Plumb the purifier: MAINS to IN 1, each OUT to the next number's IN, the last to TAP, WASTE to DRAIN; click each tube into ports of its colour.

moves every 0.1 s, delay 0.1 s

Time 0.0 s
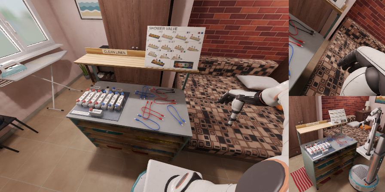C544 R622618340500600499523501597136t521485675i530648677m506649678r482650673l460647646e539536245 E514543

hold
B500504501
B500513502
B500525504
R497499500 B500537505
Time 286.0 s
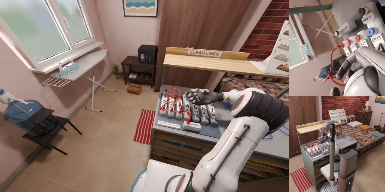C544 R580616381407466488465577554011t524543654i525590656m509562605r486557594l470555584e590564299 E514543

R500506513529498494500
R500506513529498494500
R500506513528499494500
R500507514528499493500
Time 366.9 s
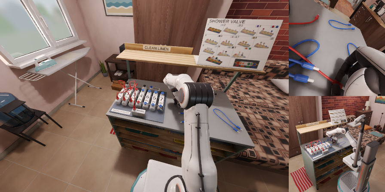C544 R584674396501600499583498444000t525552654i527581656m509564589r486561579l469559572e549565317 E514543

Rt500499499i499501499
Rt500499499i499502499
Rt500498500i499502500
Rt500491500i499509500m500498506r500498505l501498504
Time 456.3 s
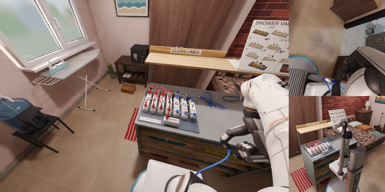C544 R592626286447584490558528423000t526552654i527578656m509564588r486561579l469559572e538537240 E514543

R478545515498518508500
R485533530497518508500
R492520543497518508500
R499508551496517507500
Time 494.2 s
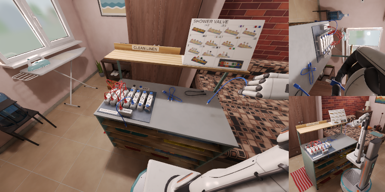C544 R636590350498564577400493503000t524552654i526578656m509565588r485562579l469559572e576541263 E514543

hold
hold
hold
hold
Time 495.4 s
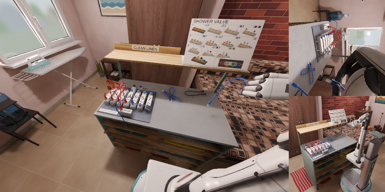C544 R636590350498564577400493503000t524552654i526578656m509565588r485562579l469559572e576541263 E514543

R490499498500498500500
R480499496500497500500
R470499495500495500500
R462499493501493500500
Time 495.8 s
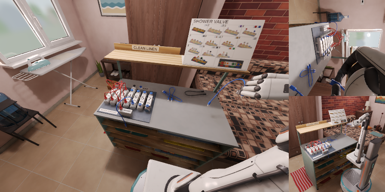C544 R631590349496564577400493500000t525552654i526579656m509565588r485562579l469559572e571540262 E514543

R454500492501490500500
R448500491501488500500
R446500491501486501500
R446500491500484501500
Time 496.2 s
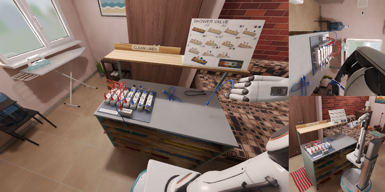C544 R610590346485562577401494486000t525552654i526579656m509565588r485562579l469559572e559537258 E514543

R447501491500483501500
R447501491501482502500
R447502490501481502500
R447503490501481502500
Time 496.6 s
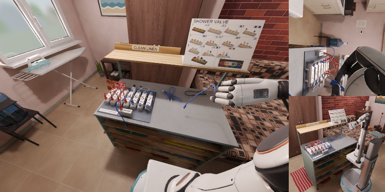C544 R586590342467560573407494463000t525552654i526579656m509565588r485562579l469559572e551536254 E514543

R448504490501481502500
R449505490500481502500
R449507489500481502500
R450511487501481503500
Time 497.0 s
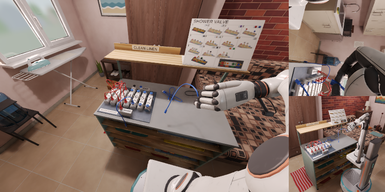C544 R563592336449559562420494440000t525552654i526579656m509565588r485562579l469559572e545536249 E514543

R451515485501481503500
R452521485500482503500
R456527486500482502500
R460533487501483502500
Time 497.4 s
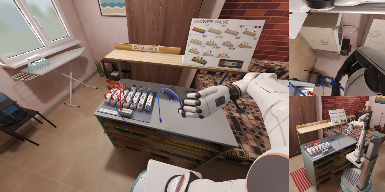C544 R544598330435557550436494423000t525552654i526579656m509565588r485562579l469559572e544536246 E514543

R463539490501484503500
R466544492500485502500
R470546495500486502500
R473549497500488502500
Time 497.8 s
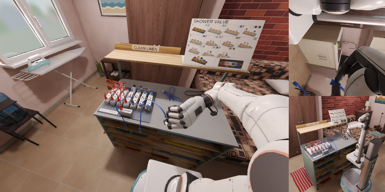C544 R527614325423554534456493410000t525552654i526579656m509565588r485562579l469559572e547535250 E514543

R475550502500490501500
R477548511500493500500
R481540526
R488529540
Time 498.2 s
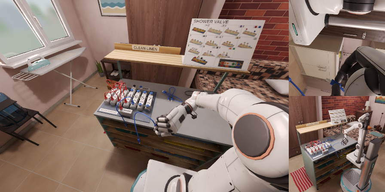C544 R516635325417553521471492405000t525552654i526579656m509565588r485562579l469559572e552537266 E514543

R496514549
R503503555
R506499558
R507499559
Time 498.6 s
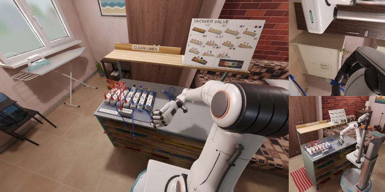C544 R513643348418553519472492404000t525552654i526579656m509565588r485562579l469559572e556545290 E514543

R507499558
R506500557
R504500558
R496500555
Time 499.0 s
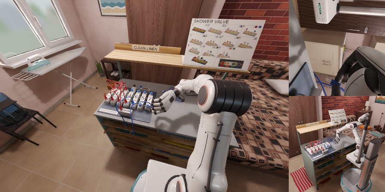C544 R515643369418553519472491404000t525552654i526579656m509565588r485562579l469559572e558553303 E514543

R480501544
R465501530
R460501508502502501500
R462502493
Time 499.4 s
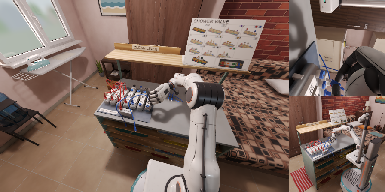C544 R505644389418554519472492404000t525552654i526579656m509565588r485562579l469559572e554564316 E514543

R470501489
R476500492
R481499498
R485499501t504525486
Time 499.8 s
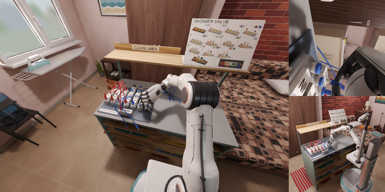C544 R492645386418553521471493405000t525552654i526579656m509565588r485562579l469559572e549561313 E514543

Rt503522488i504479488
Rt503518490i504483490m500500499r500500499l500501499
R501499498t502514493i502487493m500500498r500501498
Rt502511494i502489494m500500499
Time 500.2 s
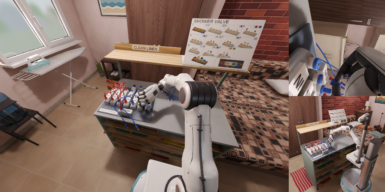C544 R490645386418553521471493405000t525552654i526579657m509565588r485562579l468560571e548561314 E514543

R500499499r500501500
Rm500500501r500500501l501499501
R501499499
R502499498
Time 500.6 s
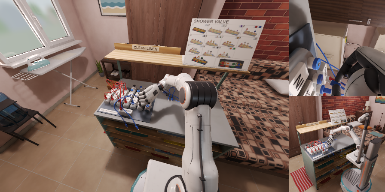C544 R489645386418553521471493405000t525551654i526579657m509565588r486562579l468560572e548561314 E514543

hold
hold
hold
R499501498505500498500
R497504498509500497500
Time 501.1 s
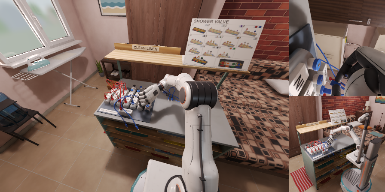C544 R490645386418553522471494405000t525551654i526579657m509565588r486562579l468559572e548561313 E514543

R498504497507500498500t502514494i502488494m500499501r500499500
R500505498t503516492i503486492
R502505499
R501503499t502512494i502489494r500501499
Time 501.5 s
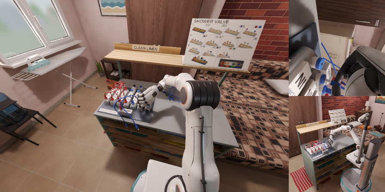C544 R489648386419553526471502404000t525551654i526579657m509564589r486561579l468559572e548559311 E514543

R502501499
R502501499
R503501499t503514494i502488494
Rt503512494i502489494r499500500
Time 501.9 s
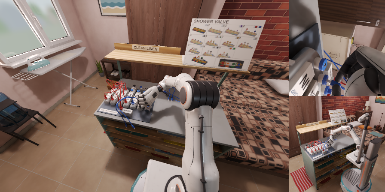C544 R489649386419553526471502404000t524551654i526579657m509564589r486562579l468559572e548559312 E514543

R503500498t504515493i503487493
Rt503517492i503484491
R503501499t504520490i504482489
R502501499t504522488i504480487
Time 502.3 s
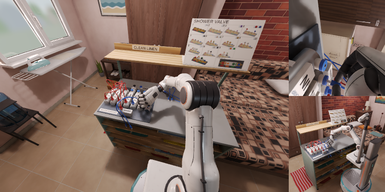C544 R490648386419553526471502404000t524552654i526579657m509564589r485562579l468559572e548559312 E514543

Rt505524487i505478486
Rt505525486i505477485
hold
R503501498t505523487i504479486
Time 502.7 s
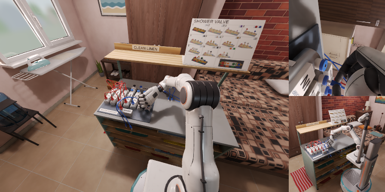C544 R490649386419553526471502404000t524552654i526579656m509564589r485562579l468559572e548559312 E514543

R504503497t505522488i504479487
R505503497i504480488
R506503498t505521489
R506503498i504481488
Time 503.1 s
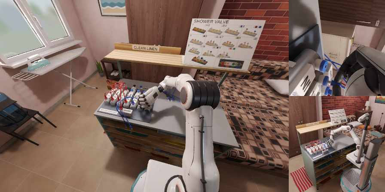C544 R491649386419553526471502404000t523552654i526579657m509564589r485562579l468559572e549559312 E514543

R506503497
hold
R504503498
hold
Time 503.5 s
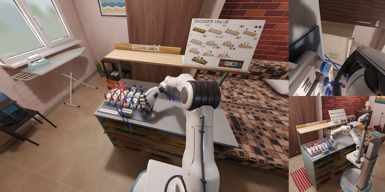C544 R491649386419552526471502404000t523552655i526579657m509564589r485562579l468559572e549559312 E514543

hold
R502503498t507520489i504482489
Rt506518490i503483490
R501504499t506517491i503484491
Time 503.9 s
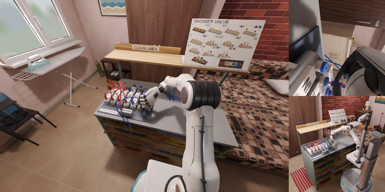C544 R491649386419552526471502404000t523552655i526579657m509564589r485562579l468559572e549559312 E514543

R501505499
R501504500t507515492i496483489
R500502498i504484490
Rt504515492
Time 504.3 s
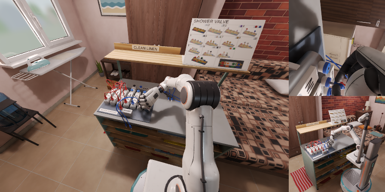C544 R491650386419553526471502404000t525552654i526580658m509564589r485562579l468559572e549560312 E514543

R501502498i503485491
Rt503515493
hold
hold
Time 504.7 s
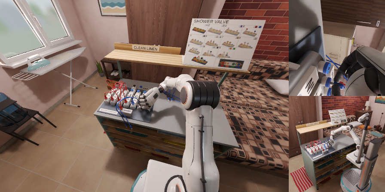C544 R491651386419553526471502404000t525552655i527579657m509564589r485562579l468559572e549560312 E514543

hold
R501501497501500504500
R502502497502500507500
R503502497502500509500
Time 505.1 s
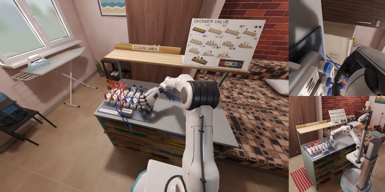C544 R491651386417550526471502404000t525551655i527579657m509564589r485562579l468559572e549560313 E514543

R503503498503500509500
R502503498502500507500
R501504498501500505500
R501503498501500503500
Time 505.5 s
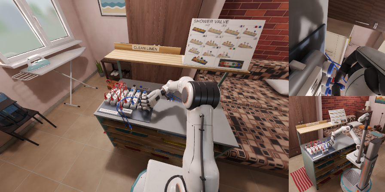C544 R492650386413540528471502404000t525551655i527579657m509564589r485562579l468559572e551562314 E514543

hold
hold
R501501499
R502501499
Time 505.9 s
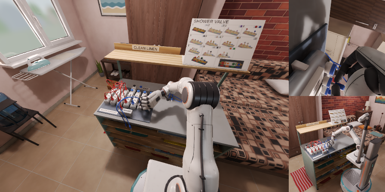C544 R492651385412537528471502404000t526551655i527579657m509564589r485562579l468559572e551563315 E514543

hold
R502500499
R502500498
hold
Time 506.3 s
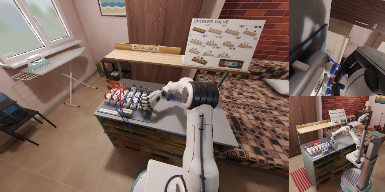C544 R492651386412537528471502404000t526551655i527579657m509564589r485562579l468559572e552563315 E514543

hold
R501501498
hold
hold
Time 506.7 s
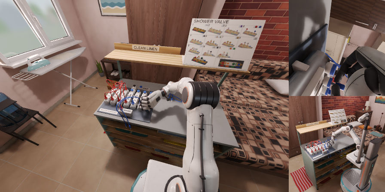C544 R492651385412537528470502404000t526551655i527579657m509564589r485562579l468559572e552563315 E514543

R501500499
R501500499499500500500t504517491i503484491
R500501499498500501500t504518490i503484490
R500501500497500501500i500483489
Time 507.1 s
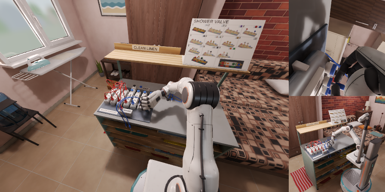C544 R492651385412537528471501404000t526552655i532579657m509564589r485562579l468559572e551563315 E514543

R501503501497500501500t500516491i495484490
R502504501498499501500t499511495i494490495
R502504501
R500500500500500500500t502512495i500488494
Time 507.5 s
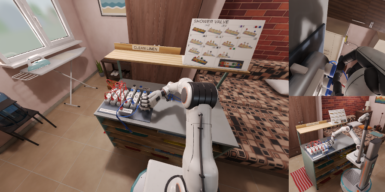C544 R492652386411537526471497404000t524559651i527573654m509564589r485562579l468559572e552565317 E514543

R500498498i503486493
Rt503513494
Ri503486492
Ri503486492
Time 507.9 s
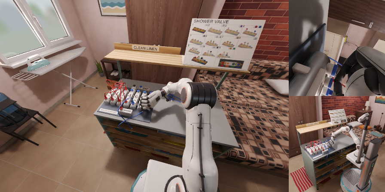C544 R492652386411538526471497404000t523559652i527573655m509564589r485562579l468559572e552565317 E514543

Rt503511495i502488494m500501498r500501498l500501499
Rt503506497i502493496m500501496r500501497l500501497
Rt501501499i499498498r500501497
Rt500497501i496502501m500501498r500501498l500501499
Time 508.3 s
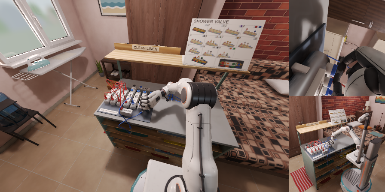C544 R492651386411538526471497404000t524558653i530572656m509565586r485562577l468560570e552565317 E514543

Ri498502501m500499504r500499503l501499503
Ri500501500m500498507r500498506l502498505
Ri500500499m500498508r500497507l502497506
Rt502507496i502493495m500499506r500498505l501498505
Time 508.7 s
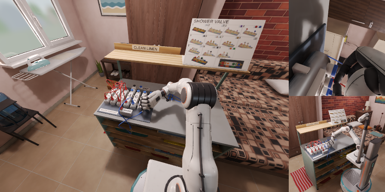C544 R492652386411538526471497404000t524555653i527575656m509563590r486560581l469559573e552565317 E514543

Rt502514493i502487492m500500502r500499501l501500502
Rt502514493i502487492m500501498r500501498l500501498
Rt502509496i501492496m500500496r500501496
Rt501503498i501497498m500501496l500501497
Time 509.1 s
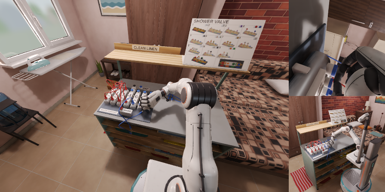C544 R492652386411538526471497404000t524558652i528573654m509563593r486559583l469558575e552565317 E514543

Rt501498501i501501501m500501496r500501497l500501497
Rt500496501i498503501l500501498
Rt500496501i499503501m500499502r500500501l501500501
Rt500499500i499501500m500499505r500499504l501498504
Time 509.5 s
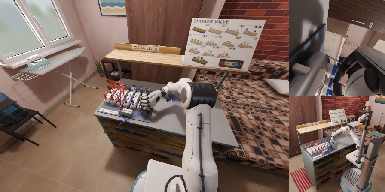C544 R492652386411538526471497404000t524556653i528574656m509564588r486561579l468559572e552565317 E514543

Rt501507497i501493496m500499506r500499505l501498505
Rt502515493i502486492m500500503r500500502l501499502
Rt502515493i502486492m500500499r500501499l501501499
Rt501510495i500491495m500500496r500501496l501501497
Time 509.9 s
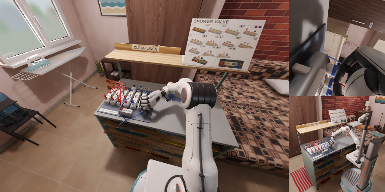C544 R492651386411537526471497404000t525558652i532572654m509563594r486560584l469558576e551565316 E514543

Rt501505498i498496498l500501497
Rt501500500i500499500m500501496
R507497497501500500500t500497500i498502500m500500499
R516493494502500501500t500491501i498509501m500499507r499500504l501498505
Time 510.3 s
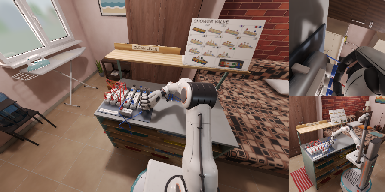C544 R492652385411538526471497404000t524557652i529573655m509564589r486560580l469559573e552564316 E514543

R521489490510498502500t500485502i498517502m500497511r500497512l501497510
R519489488520497504500t500485502i498518502m500500509
R515490485527496505500t500491501i498511501m500501509r500500505
R511492484528495504500t500498500i498503500m500501507r500500503l501500503
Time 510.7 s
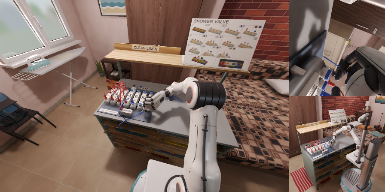C544 R500647382409527531473516405013t524542654i527591657m509562599r486557591l469556582e555558309 E514543

R508492484528494503500t500501500
R505492484528494503500i499498500
R505493485529494502500r500499501
R505493485529493502500t501501501
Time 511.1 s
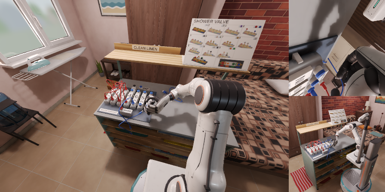C544 R502644376406510531477548415014t524541654i525592657m509562605r486558593l470556584e556552302 E514543

R505493486528493501500
R505494487528493500500
R507495488528493500500t500501500
R508495488528493499500
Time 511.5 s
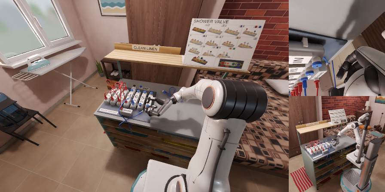C544 R504640370403496523483580442013t524542655i525591657m509562605r486557594l470556584e556547293 E514543

R509495489528492498500
R509496490528492497500
R510497492528492497500
R511497492528491496500
